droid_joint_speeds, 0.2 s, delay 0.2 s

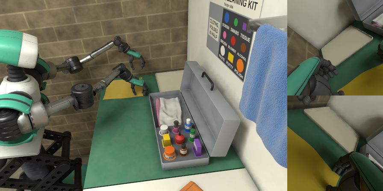R joints 95 -24 -90 32 -129 68 -112, 633 194 15, -2 3 -100, 100 -6 -2, 36, tips 16 21 125, 21 71 126, 4 73 125, -12 72 122, -27 73 109. L joints 73 48 -34 74 62 -76 -2, 674 358 113, 0 -2 -100, -98 22 -1, 40, tips 15 -19 124, 21 -74 125, 4 -74 125, -13 -74 121, -27 -77 109. Torso joints 167. Base. Camera 432 -885 707, 17 82 -55, 96 -27 -10

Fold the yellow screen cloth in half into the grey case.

[0.00, -0.03, 0.00, -0.06, 0.01, -0.02, -0.03, 0.88, -0.002, 0.018, -0.001, 0.000, -0.019, 0.000, 0.000, -0.006, 0.001, 0.000, -0.019, 0.000, 0.000, -0.016, 0.000, 0.01, -0.01, 0.00, -0.02, 0.00, 0.00, -0.01, 0.58, 0.000, 0.000, 0.000, 0.000, 0.000, 0.000, 0.000, 0.000, 0.000, 0.000, 0.000, 0.000, 0.000, 0.000, 0.000, 0.000, 0.000, 0.000, 0.00]
